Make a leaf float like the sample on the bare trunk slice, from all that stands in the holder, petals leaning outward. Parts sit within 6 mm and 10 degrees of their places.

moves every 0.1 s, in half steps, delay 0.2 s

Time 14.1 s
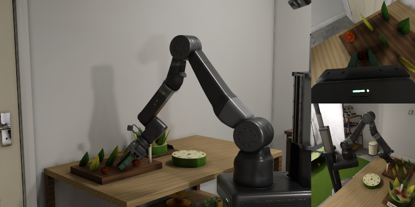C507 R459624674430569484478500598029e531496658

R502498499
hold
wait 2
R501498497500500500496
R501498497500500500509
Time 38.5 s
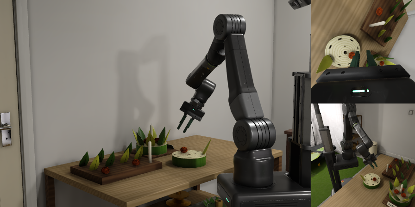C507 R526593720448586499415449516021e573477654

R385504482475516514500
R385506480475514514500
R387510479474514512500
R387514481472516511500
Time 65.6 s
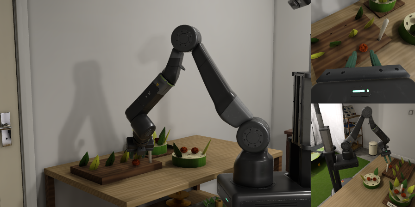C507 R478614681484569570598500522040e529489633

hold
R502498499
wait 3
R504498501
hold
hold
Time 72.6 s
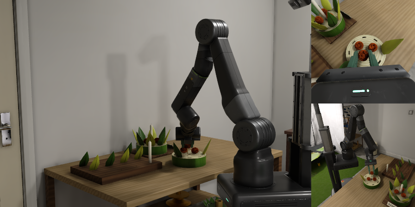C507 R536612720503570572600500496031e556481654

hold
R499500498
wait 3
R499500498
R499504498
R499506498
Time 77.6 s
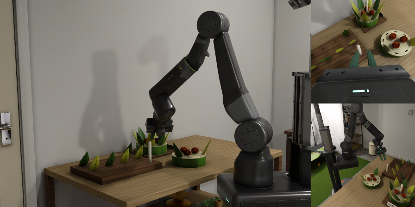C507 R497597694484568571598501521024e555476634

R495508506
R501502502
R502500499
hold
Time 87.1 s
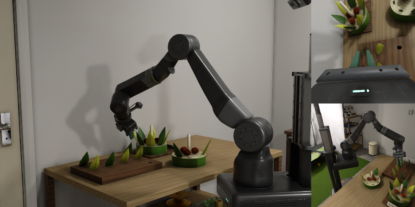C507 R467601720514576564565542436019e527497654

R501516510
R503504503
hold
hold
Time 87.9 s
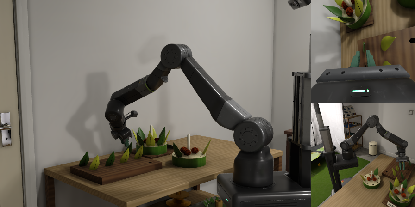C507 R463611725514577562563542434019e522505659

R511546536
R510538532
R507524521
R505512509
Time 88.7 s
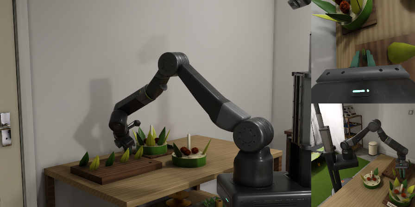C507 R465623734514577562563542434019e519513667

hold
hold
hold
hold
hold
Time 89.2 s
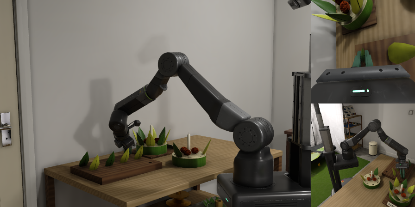C507 R465623735514577562563542434010e519513667

R501498497500500500497
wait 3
R502490499
R502480499
R502460499
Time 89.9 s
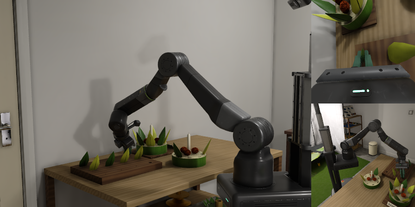C507 R465623734514577562563541434009e519513667

R504442499503500501500
R510420497506498505500
R522412495506496506500
R543410491509494508500
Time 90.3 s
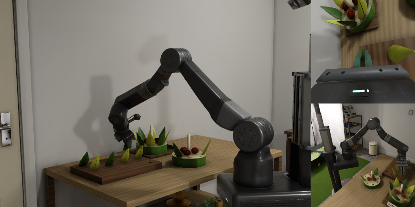C507 R466613734514576563563542435009e522509665

R567418485510494505500
R586434479508496504500
R598452478504496501500
R606466477
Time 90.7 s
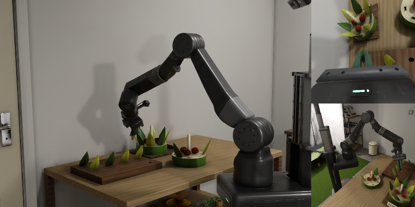C507 R476595732507573568563549441008e534494658

R610476476501500497500
R611486474501504496500
R613494473499504496500
R613500473497504497500
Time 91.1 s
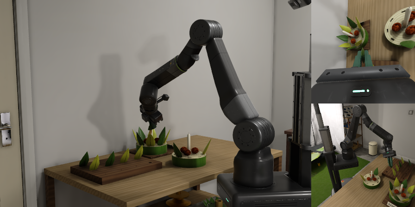C507 R499589727507572569565550442008e550482650

R613504473497506497500
R611512474496506495500
R611520474496506495500
R609530472494506495500
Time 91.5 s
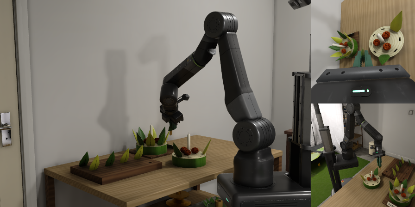C507 R523589721511573568564547439009e563476644

R601540475492506494500
R585554477490504495500
R564564482488502495500
R538560486491500497500
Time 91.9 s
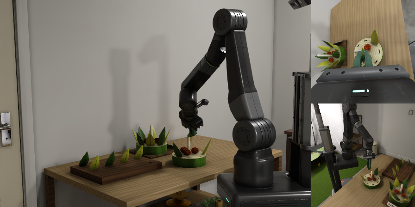C507 R545597716516575564563542435009e571473641

R517548493495500497500
R505532496
R499518498
R499508498
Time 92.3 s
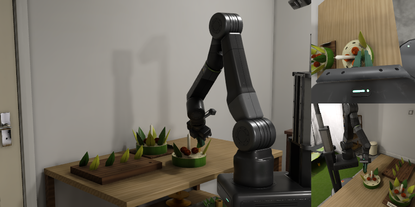C507 R552609714517579559564537432009e569476649

hold
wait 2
R501500496
R502504493
R502506493
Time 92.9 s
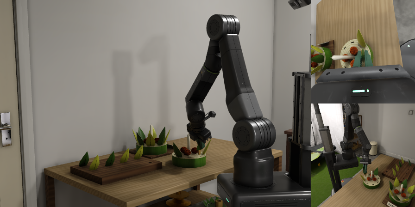C507 R552611714518579559563537432009e566477652

R501506496
R499506498
R499508498
R499508498
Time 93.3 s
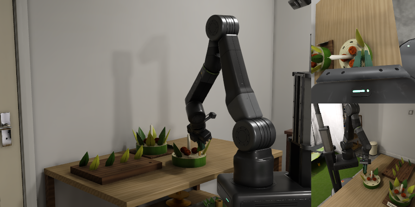C507 R553612713518579559564537432009e566478653

R501508497
R502508499
R501508497
R499508498
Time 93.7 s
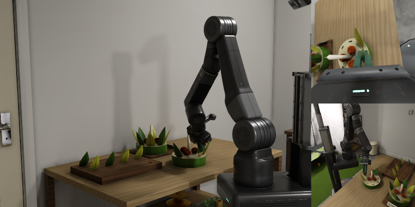C507 R552614713518579559563537432009e564479654

R499510498
R501510497
R501510497
R501510497
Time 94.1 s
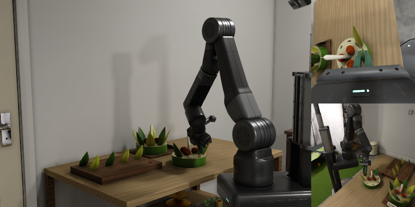C507 R552616713518579559564537432008e562480656

R499510498
R499508498
hold
R501498497
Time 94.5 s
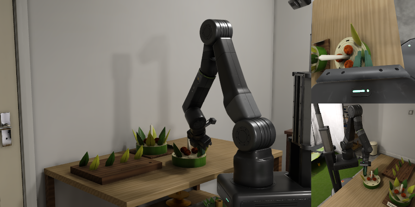C507 R553619713518579559563537432008e560482658

hold
hold
hold
hold
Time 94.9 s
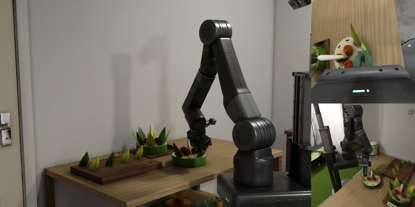C507 R553619713518579559563537432008e560482658

hold
R499500498500500500513
hold
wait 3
R501494496
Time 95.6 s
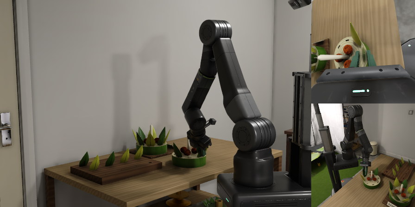C507 R552619713518579559563537432021e560482659

R500488492
R498482486
R496476480
R495470477
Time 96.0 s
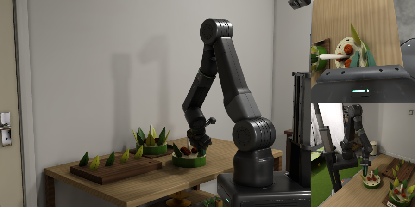C507 R552617712518579559563537432021e561481657

R494470475
R495470477
R494470481
R491470484503498503500
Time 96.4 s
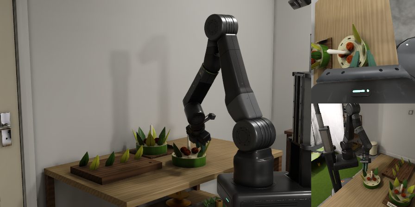C507 R551611707518579559563537432021e564477650

R487468485506496505500
R479466486506494506500
R469464489508490506500
R457466488506490506500
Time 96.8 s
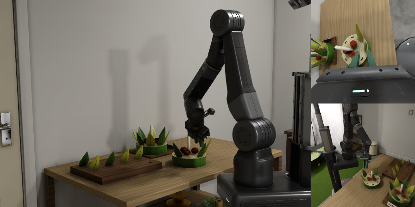C507 R548605704515577562564540434021e569474642

R444466488507490508500
R431468486503492510500
R419472483500494508497
R407474483499496509500
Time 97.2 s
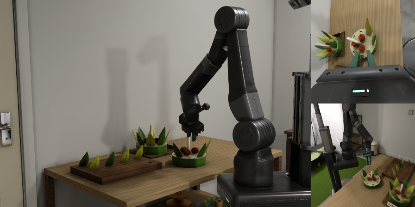C507 R538597702506575566566547441021e572472635

R400478481495496510500
R394484483492496509500
R390488484492496509500
R386494483490496509500
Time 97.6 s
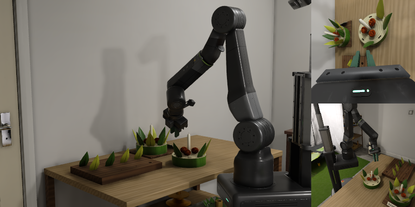C507 R518592698499577564565549442018e569472633

R386498483488498508500
R388504485485500507500
R389512487485500507500
R392524490487500504500
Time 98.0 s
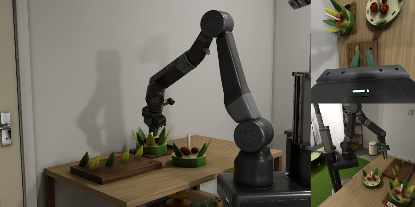C507 R493591695494581558563548439018e558475636

R399536492486500502500
R420548500490498501500
R445556507496496499500
R471546509
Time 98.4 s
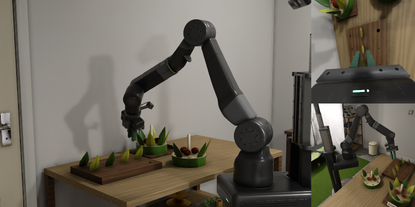C507 R470598694493587549561543434018e543483642

R490528509
R500510506
R503502501500500500500
hold
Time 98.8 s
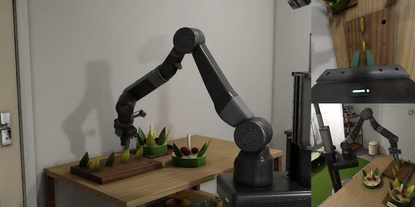C507 R464606696492587548563542434018e534490647

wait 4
R504496499
hold
hold
hold
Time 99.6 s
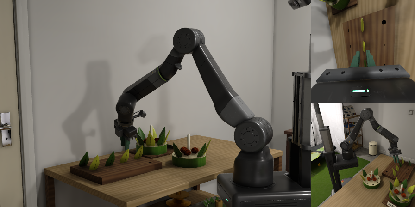C507 R464607696493587548563542434018e533490647

R501508504
R501520510
R498540521
R498552528
R497554530
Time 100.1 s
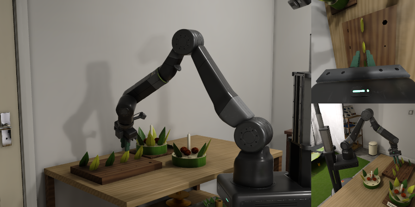C507 R464610698493587548563542434018e532491649

R498546526
R501530516
R502514508
R501502502
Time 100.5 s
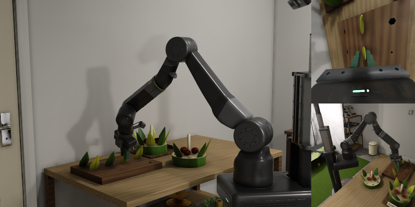C507 R463621704493587548563541434018e527498655

hold
hold
R501498497500500500490
hold
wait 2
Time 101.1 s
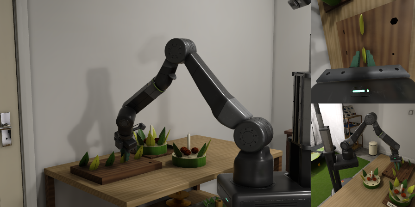C507 R463622705493587548563542434018e526500656

hold
hold
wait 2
R502492499
R504480499
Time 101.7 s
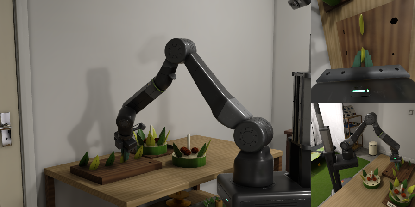C507 R463622705493587548563541434010e526500656

R504460499
R504442499501500502500
R515424500501502504500
R530414501502504506500
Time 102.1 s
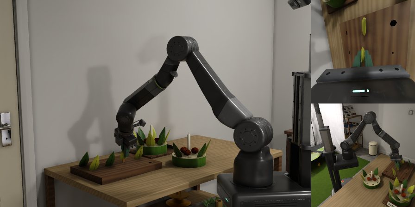C507 R463616705492587548563542434009e528497655

R555416502504510505500
R576426503502518508500
R594438504500526508500
R606450504500532508500
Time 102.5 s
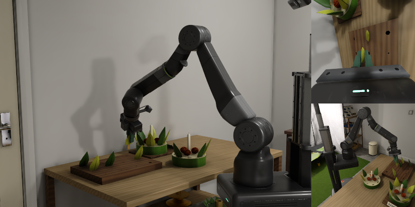C507 R472599705492586550558545432009e539487650

R613462505500534506500
R614470504499536504500
R615480506499538504500
R614490504501538502500
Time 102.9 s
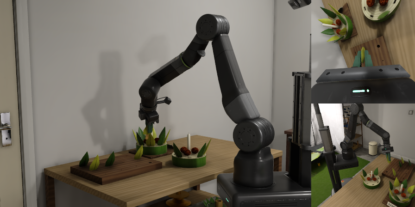C507 R494590707498586551537548421009e555478644

R614502502498538501500
R609512501496538499500
R601528502494536495500
R592544500491532492500
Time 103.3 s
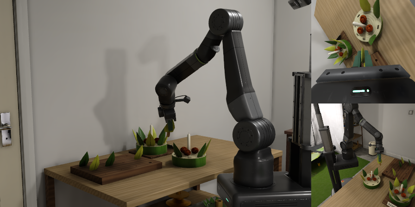C507 R519589707511587549513548413009e567473639

R573564498488524489500
R553574496486514488500
R529568497489506491500
R511552496494502494500
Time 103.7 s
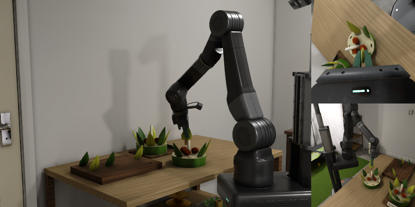C507 R537600707525589539497541409009e568474644

R503534497
R501518497
R501508497
hold
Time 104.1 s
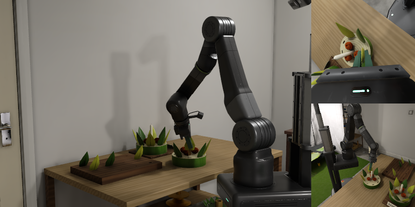C507 R539610707529589534497537407009e562479653

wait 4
R499500498
hold
hold
R499498498
hold
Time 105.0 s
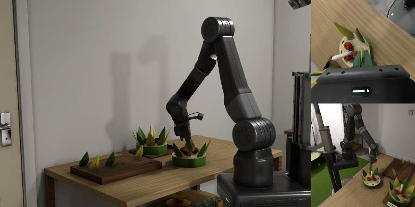C507 R539611707529589535497537407009e562480654

hold
R499502498
R499504498
R499506498
R499506498
R501508497
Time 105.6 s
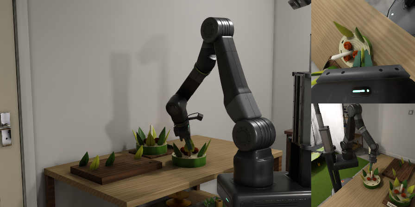C507 R539611707529589535497537407009e561480655

R501508497
R502508499
R500506500
R499508498
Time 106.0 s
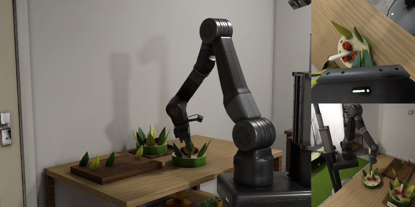C507 R539613707529589534497537407009e560481656

R499510498
R501510497
R501510497
R501510497
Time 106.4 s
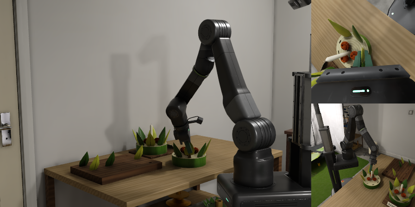C507 R539615707529589535497537407009e559482657

R499510498
R500510500
R502508499
R501504497
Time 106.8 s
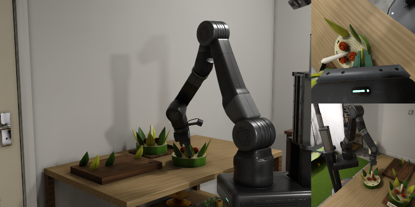C507 R539618707529589535497537407009e558483659

hold
hold
hold
R502500499500500500512
hold
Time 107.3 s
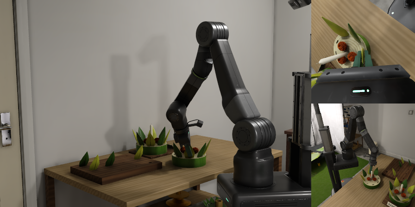C507 R539619707529589535497537407009e557483660

hold
hold
R499496498
R496490495
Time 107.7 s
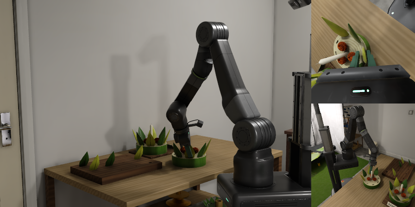C507 R539619707529589534497537407021e557483660

R495480491
R489464485
R483450480
R478442477501500502500
